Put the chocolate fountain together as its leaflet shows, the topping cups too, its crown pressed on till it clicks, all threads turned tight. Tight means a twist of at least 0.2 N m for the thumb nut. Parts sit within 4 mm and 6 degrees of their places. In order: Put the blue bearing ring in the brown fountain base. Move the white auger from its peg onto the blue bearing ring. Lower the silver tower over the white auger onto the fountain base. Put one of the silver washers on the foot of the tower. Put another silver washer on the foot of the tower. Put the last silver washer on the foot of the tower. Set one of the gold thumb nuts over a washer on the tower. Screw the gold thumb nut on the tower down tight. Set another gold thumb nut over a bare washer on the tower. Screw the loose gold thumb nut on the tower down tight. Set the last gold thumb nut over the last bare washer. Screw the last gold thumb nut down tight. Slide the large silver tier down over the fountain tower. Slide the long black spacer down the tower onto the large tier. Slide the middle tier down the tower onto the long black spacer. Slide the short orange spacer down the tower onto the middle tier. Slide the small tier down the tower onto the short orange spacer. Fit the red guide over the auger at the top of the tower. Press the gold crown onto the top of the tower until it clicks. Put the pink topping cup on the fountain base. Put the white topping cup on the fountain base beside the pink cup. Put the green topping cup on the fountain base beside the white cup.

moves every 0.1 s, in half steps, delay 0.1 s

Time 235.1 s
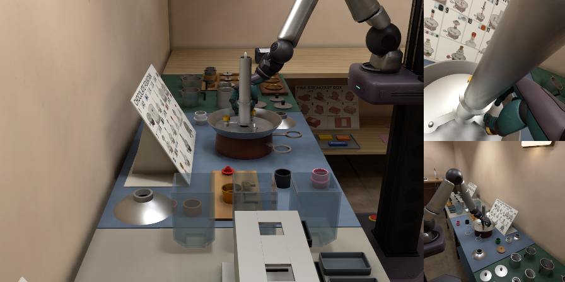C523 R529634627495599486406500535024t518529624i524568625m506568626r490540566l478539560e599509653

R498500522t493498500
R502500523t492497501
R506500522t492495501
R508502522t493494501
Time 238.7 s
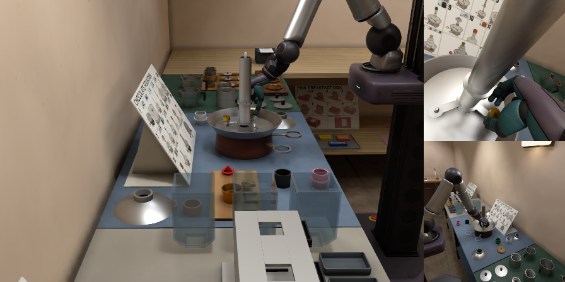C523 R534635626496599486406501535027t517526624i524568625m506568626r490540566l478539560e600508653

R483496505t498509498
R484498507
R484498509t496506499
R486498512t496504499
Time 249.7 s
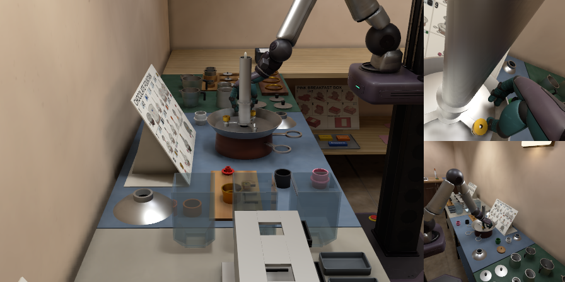C523 R530635633495599487406500535027t510526624i524568625m506568626r490540566l478539560e600509657

R514502501t505489502
R514502499t506490502
R515502497
R513500496t507496501
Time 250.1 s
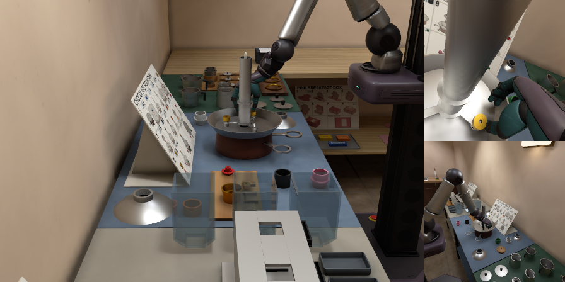C523 R532635633495599487406500535034t511519625i524568625m506568626r490540566l478539560e600508657

R513500496t507499500
R511500496t508500500
R511500494t508501500
R510498492t508500500
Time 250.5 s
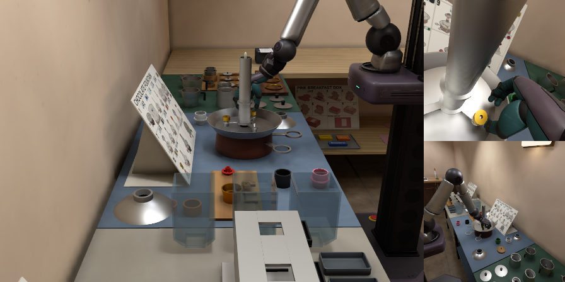C523 R533635633495599487406500535032t513521625i524568625m506568626r490540566l478539560e600508657

R510498490t508501500
R508498489
R508500489t507503500
R507500487t507504500
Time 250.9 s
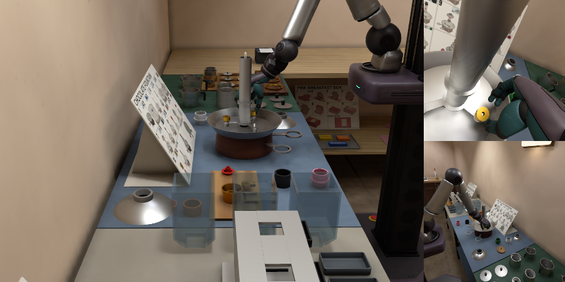C523 R535635632495599487406500535031t514522625i524568625m506568626r490540566l478539560e601508657

R505498487
R503498484t508504500
R503498484
R501498484
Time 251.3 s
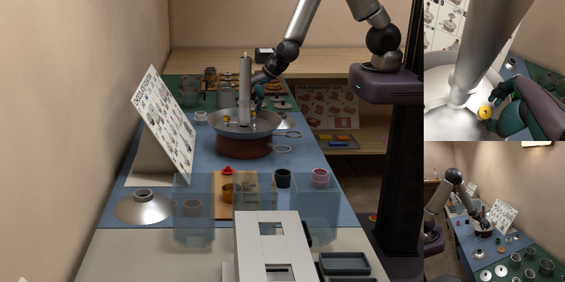C523 R536635631495599487406500535029t513524624i524568625m506568626r490540566l478539560e601508656

R499498484t510503500
R497498483t511504500
Rt508507499
Rt503508499
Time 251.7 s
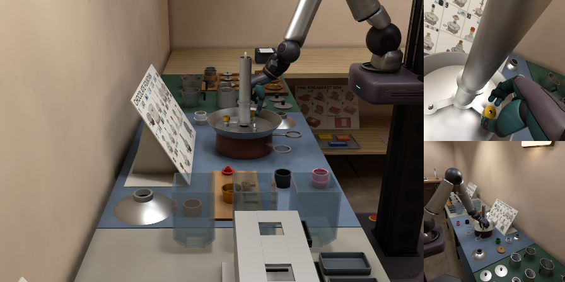C523 R536635628495599486406500534030t522523625i524568625m506568626r490540566l478539560e601508655

hold
Rt498506499
Rt497506499
Rt495506498
R504498503502496500500t494507498
R512498500504490499500t493507498
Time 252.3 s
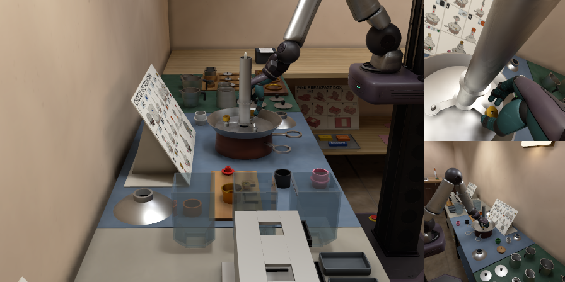C523 R536635628495599486406500534028t521525625i524568625m506568626r490540566l478539560e600508655

R516498499511472498500t493507498
R513496498521442496500t492506498
R506496501525432497500e511492498
R502498500521446498500
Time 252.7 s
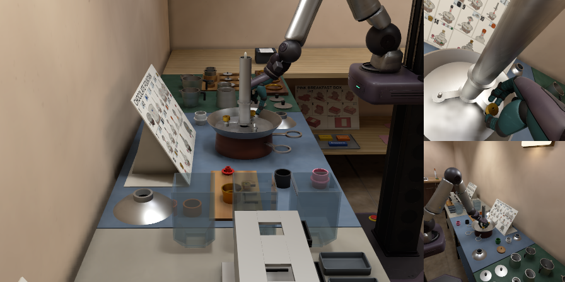C523 R538635627499600493401500517024t514529623i524568625m506568626r490540566l478539560e601507655

Rt498502500
R502498502t499501501
Rt500500501
hold
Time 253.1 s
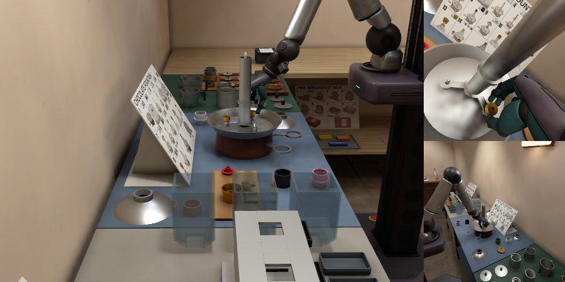C523 R538635627500600500400500499024t512529624i524568625m506568626r490540566l478539560e602507654

Rt502500500i499495500m500495500
Rt502499500
Rt502499500i500494500m500494500
Ri500498499m500499499
R504500501500502500500t502511498i499494498m500495498r500500499l501500499
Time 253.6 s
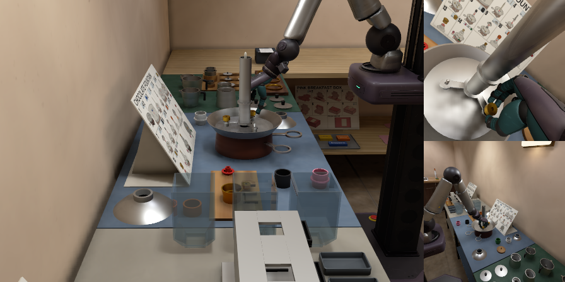C523 R537635628500600500400500499021t514528624i524564626m506564626r490540566l478539560e602507655

Rt503522493i498489496m500490495r500500497l501500497
Rt504530488i497484494m500485493
R502498500500502500500t503526490i498485495m500486494r500500497l501500497
R502498500500504500500t503518494i498488497m499490496r500500497l501501497
R500498500500522500500
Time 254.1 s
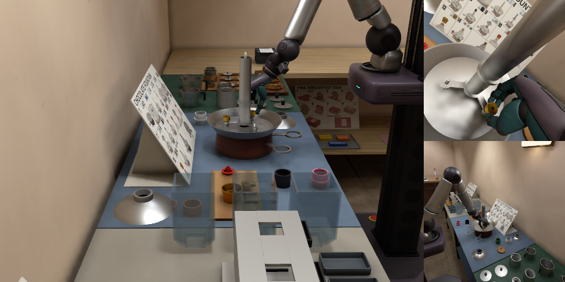C523 R538635628500600500400500500017t514532624i524563625m507563625r490540563l479539557e602507654

R500498500500542500500r500500497l500500498
R500498500500562500500i498489496r500501497l500500498
R502498500500572500500t504522492i498488496m500489495l500500498
R504498501500578500500t506526490i498488495m500487494r500501498l500501498
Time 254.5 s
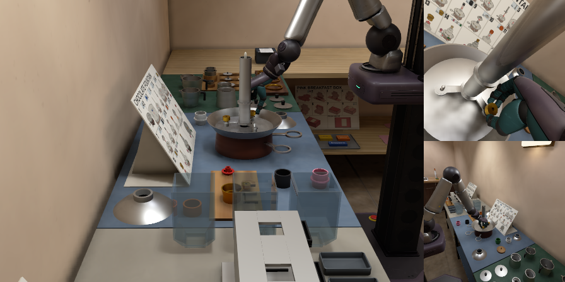C523 R537635627500600499402500522017t512531624i524562625m505563625r490540559l479540553e602507648

R504498501500580500500t507529489i497487495m500486494r500501498
R504498501500580498500t509528489l500501499
R504498501500580498500r500501499l500501499
R504498501500580498500i498486495r500501499l500501499
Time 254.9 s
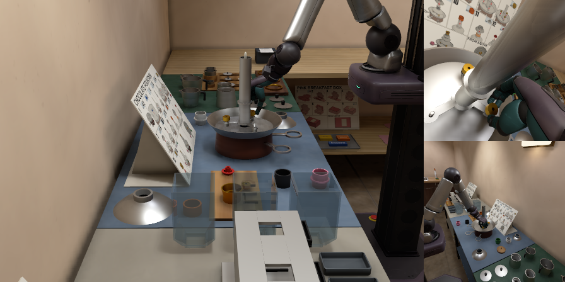C523 R537635627499600499417500556016t510531623i524562625m505563625r490541557l478541552e600509643

R504498501500580498500e465532479
R502498500500580500500t512528489r499501499
R502498500500578500500
R502498500500560500500
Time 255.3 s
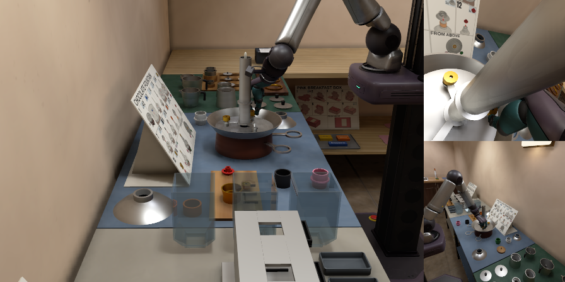C523 R538635627500600499449500586015t509532623i525562625m506562625r490542556l478541551e596513640

Rt514527489i496485495
hold
Rt515527489i495484494m500487494
hold
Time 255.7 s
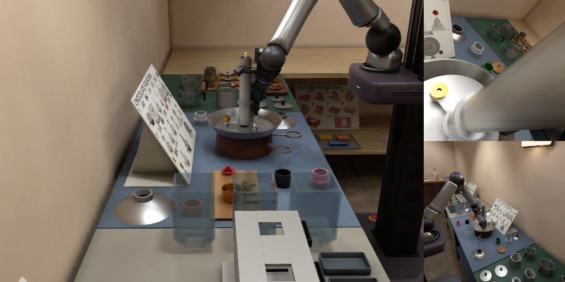C523 R538635627500600500472500596014t509533623i526563626m505562625r489543556l478542551e593516638

hold
R502498500500494500500t508516495i498490497m500493497
R502498500500480500500t498502499i501499500m500499500
R500498502500440500500t497499500i501502500m500502500e521478518
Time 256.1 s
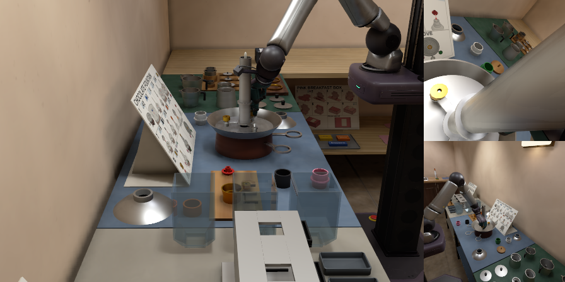C523 R538635627500600500471500596016t513532624i525563626m505562625r489543556l478542551e593515638

R499498504500400500500t497497500i500504500m500503500
R499498504500370500500t498497500i500504500m500503500
R504498503500358500500t499498499e548456546
R506498501500360500500m500501500
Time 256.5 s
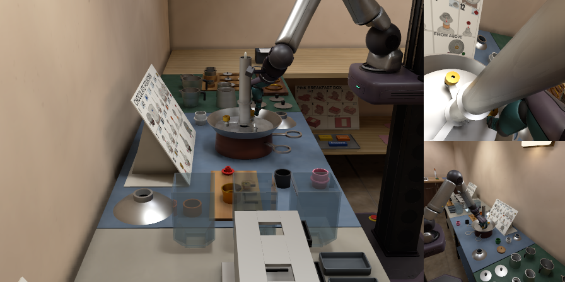C523 R537635627500600500427500569025t510527624i525567626m505566625r489543556l478542551e599510643

R508500501500368500500e524478580
R511500504500394500500e511490581
R509502504500432500500t500502499e504498566
Rt500501500r500500501e502500535
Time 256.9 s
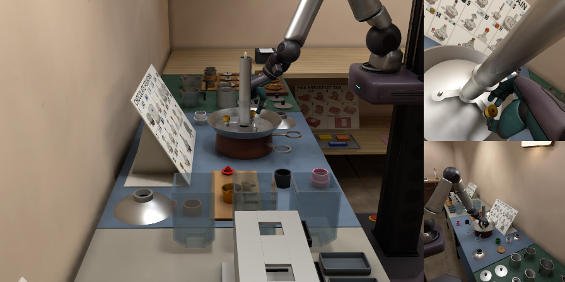C523 R537635627500600500401500513026t510526623i526568626m505566625r489543556l478542551e602507651

Rt502500501i499500500r500498503l500499501
Rt504499501m501501500r500498506l501498505
R502498502t504499501i499499499r500499504
Rt504504501i499493500m501495500r500499507l501499507
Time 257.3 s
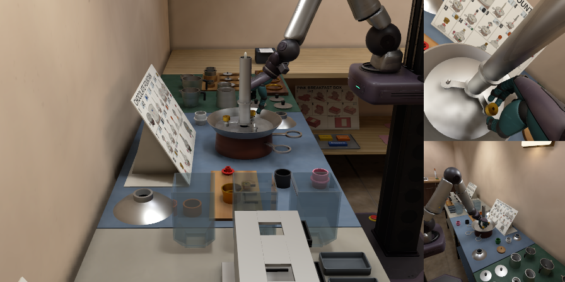C523 R538635627500600500400500499026t512527624i525568626m506567625r490541560l478540554e602507655

R502498502i499494500m500495500
R502498502498502500500t501504500i499494500m500495500
R502498502t500501499i500497499m500499499
Rt501514496i499492497m500493497r500500499l500500499
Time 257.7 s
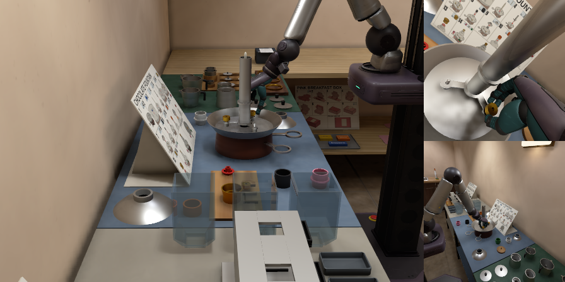C523 R537635627500600500400500499020t515529625i524564626m506564626r490540566l479539559e602507655

R504498503500502500500t503527490i498485495m499487494r500500497l500500497
Rt504535485i497481493m499482492l501500497
Rr500500497
R502498502500502500500t504534485i496481493r500500497l501501498
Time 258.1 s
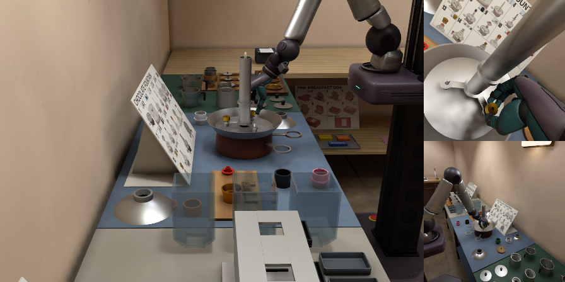C523 R538635627500600499400500500016t515531624i525562626m506563625r490540563l479539557e602507655

Rl501500498
R502498502500502500500r500500497l500500498
R502498502500502500500t504534484i495481492r500501497l500500498
R502498502500504500500
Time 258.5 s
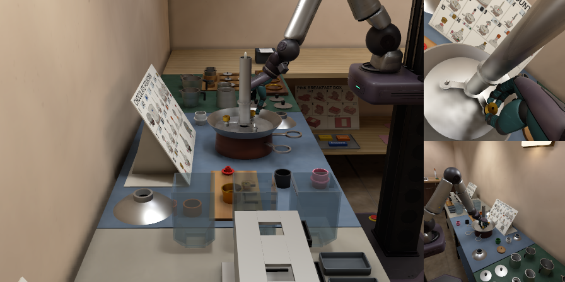C523 R538635627500600500400500501016t515532624i525562626m506563625r490540560l479540554e602507655

R502498502500514500500r500501498l500501498
R502498502500526500500
R502498502500538500500
R502498502500544500500r500501499l500501499
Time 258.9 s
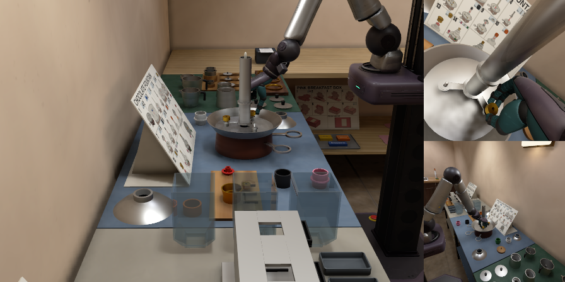C523 R538635627500600499400500509016t513532624i523562625m506563625r490541558l478541552e602507652

R501498504500548500500
R503498505500548498500
R503498505502538498500t510534484i498482493m499481491r500501499
hold
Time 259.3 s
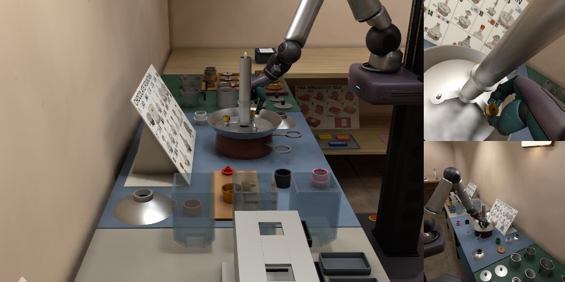C523 R537635627500600499405500530016t509532624i523561625m506564625r490542557l478541551e602507649

Rt513534485r500501499
R503498505500504500500
hold
Rt513533484i494483493
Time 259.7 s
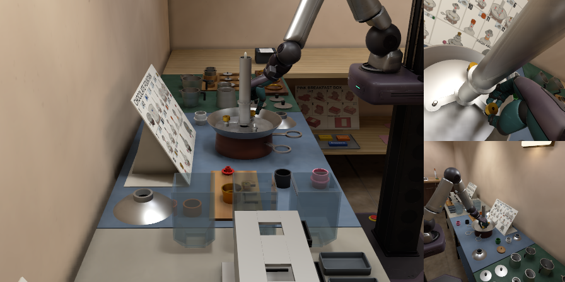C523 R538635627500600500408500539014t510533623i526560625m505563625r490543556l478541551e601508647

hold
R501496504500508500500
R501496504500524500500t514534484i495482492
R501498504500538500500
R501498504500548500500
R501498504500552500500t516534484i496481492
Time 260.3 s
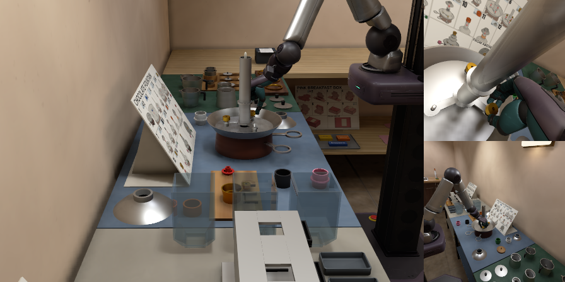C523 R537635627500600500412500547015t510532623i525561625m505563625r490543556l478541551e600508646

R501498504500552500500
R503498505500544500500
R502496502500530500500
Rt517534483i494481491
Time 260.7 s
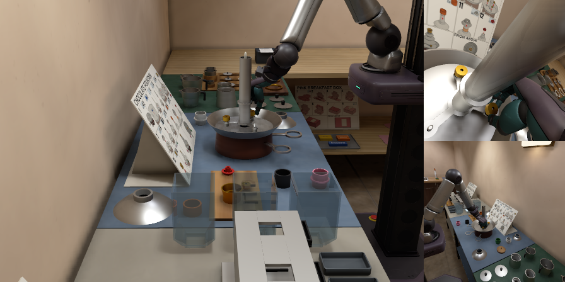C523 R538635627500600500429500570014t510533623i527560625m505562625r490543556l478541551e598511643

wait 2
Rt519534483i493480491
Rt514526490i493484494m500486494
Rt505509497i497495498m500495498
Rt500499500i500501500m500501500
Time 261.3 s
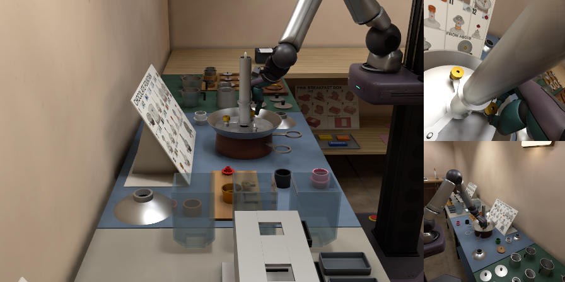C523 R538635627500600500432500573013t510533623i528559625m505562625r490543556l478541551e597511643

Rt501497500i501503500m500503500
Rt501496500i501505500m500505500
Rt504490501i499511500m501510500r500500503l500499501
Rt506491501i498509500m501506500r500499504l501498505
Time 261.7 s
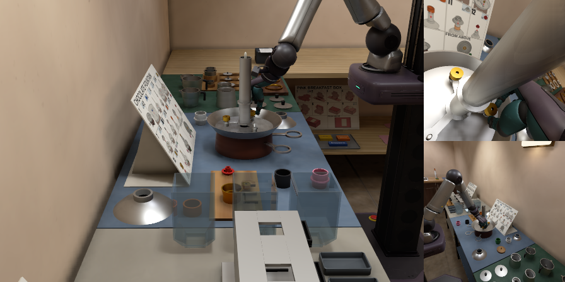C523 R537635627500600500432500573022t509528623i528564625m505567625r490543556l478541551e597511643

Rt505495501i497506500r500498507l500499504
Ri497501500r500499504l500499503
Rt501501500r500500504l500500502
R504496503r500500502
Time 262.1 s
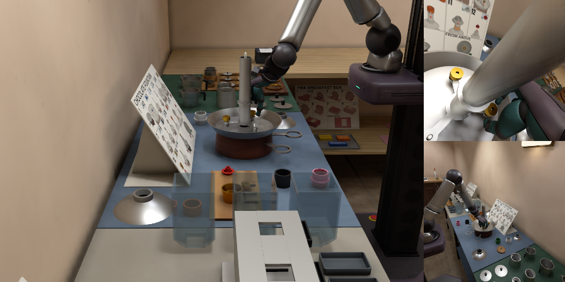C523 R537635627500600500432500574035t515521624i524571625m506572625r490541563l478540556e597511643

R503484505r500500502l501500502
R506468509r500500502
R512452521r500500502l500500502
R522442535r500499501
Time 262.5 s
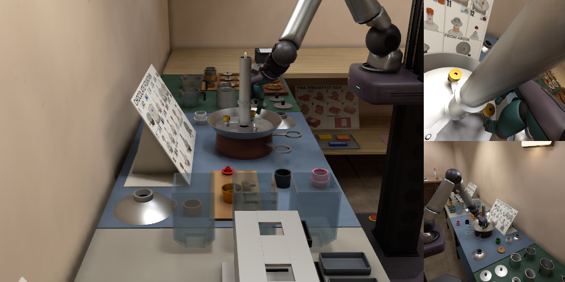C523 R538632628500600500432500573035t515522624i524571625m506572625r490541565l479539558e599510643

R533440541
R544440539
R563440524l501499501
R577442510
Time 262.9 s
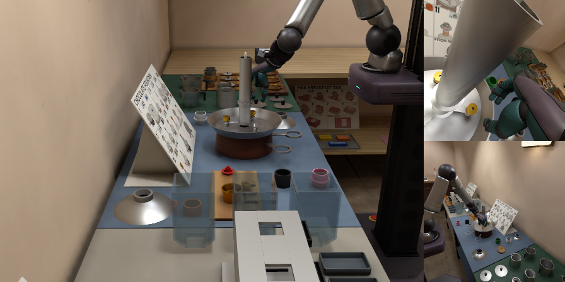C523 R543623633500600500432500574035t515522624i524571625m506572625r490540566l478540559e608503647

R578452498
R567464492
R544480494
R523490496
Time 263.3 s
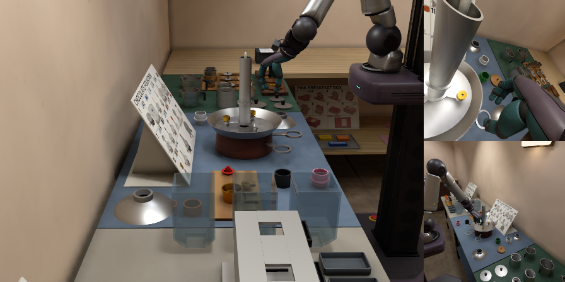C523 R554616633500600500432500574035t515522624i524571625m506572625r490540566l479539560e621497649

hold
hold
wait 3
B500502500
B500508500
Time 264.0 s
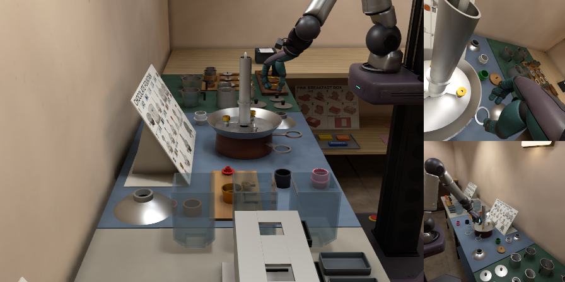C523 R556615633500600500432500574035t515522624i524571625m506572625r490540566l479539560e623496649

B500516500
B500524500
B500532500
B500539500
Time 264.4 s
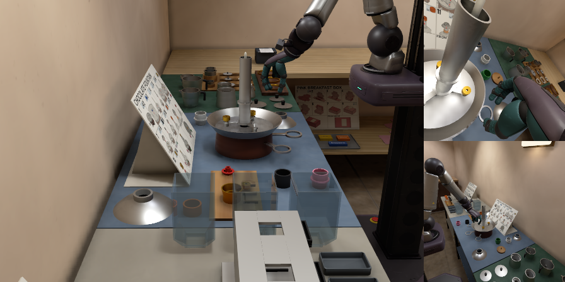C523 R556615628500600499432500574035t515522624i524571625m506572625r490540566l479539560e623496643

B500546500
B500553500
B501559500
B501563500
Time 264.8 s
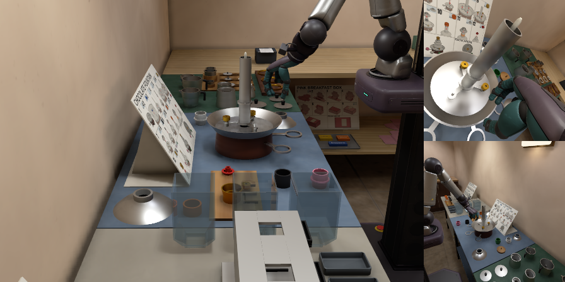C523 R556615606500600499432500574035t515522624i524571625m506572625r490540566l479539560e623496619

B501567500
B500570500
B500572501
B500573501
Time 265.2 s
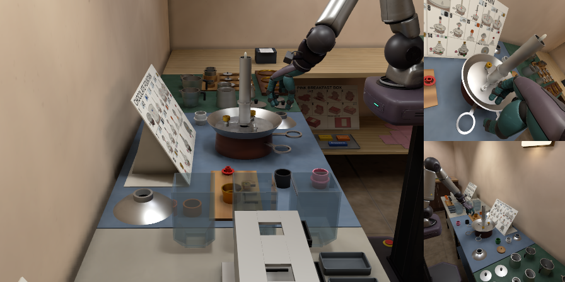C523 R555615582500600500432500574035t515522624i524571625m506572625r490540566l479539560e623496597

B500574500
B500574500
B501572500
B501569500
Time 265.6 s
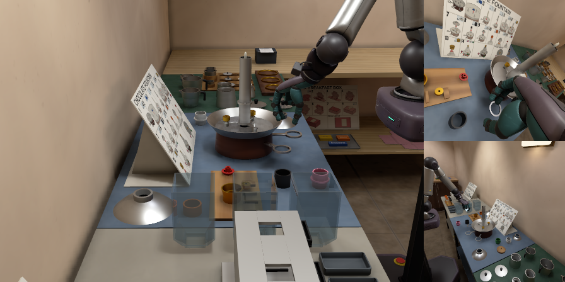C523 R556615547500600500432500573035t515522624i524571625m506572625r490540566l479539560e623496559

B501565500
B500560500
B500555500
B500549500
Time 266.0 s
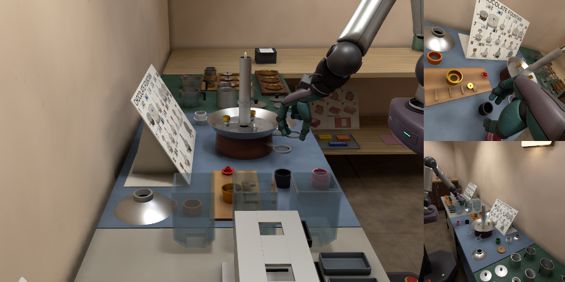C523 R555615523500600500432500573035t515522624i524571625m506572625r490540566l479539560e623496539

B500543500
B500536500
B500528500
B500520500
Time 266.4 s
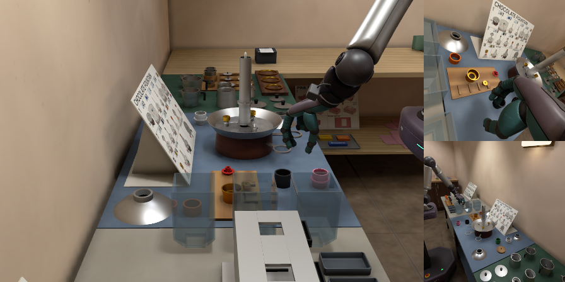C523 R555615505500600500432500573035t515522624i524571625m506572625r490540566l479539560e623496521

B500511500
hold
hold
R495506513500494500500t500497500i499504500m500504500 B500500500
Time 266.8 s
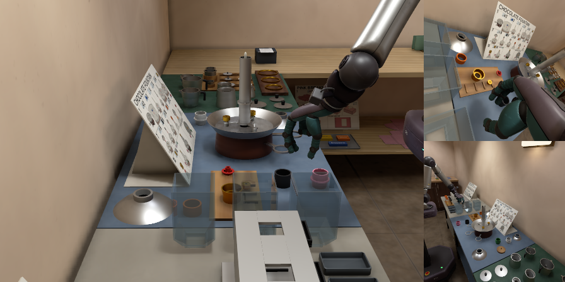C523 R556615499500600500432500573035t515522624i524571625m506572625r490540566l479539560e623496515

R490516522500488500500t500494500i499507500m500507500
R475530544500476500500t500494500i500506500
R463540564500466500500
R450546584500454502500
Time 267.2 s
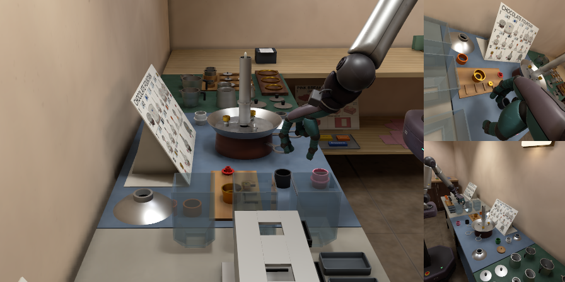C523 R553618503500600500427500568047t515517624i524578625m506578625r490540566l479539560e621497517

R439548596500442502500
R432548603500434502500
R429546605500432500500
R429550605500434500500
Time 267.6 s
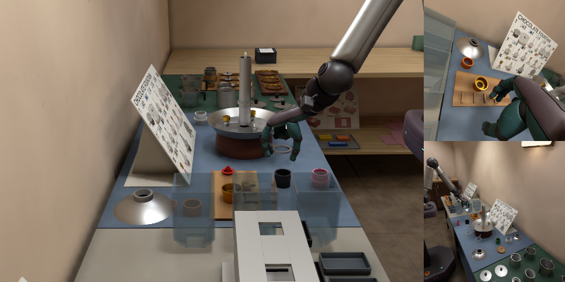C523 R542625517499600500409500542048t515516624i524578625m506579625r490540566l479539560e614500522

R430554603500438498500
R435564596500446500500
R441572585500456502500e453588674
R458576563499470504500e462592658
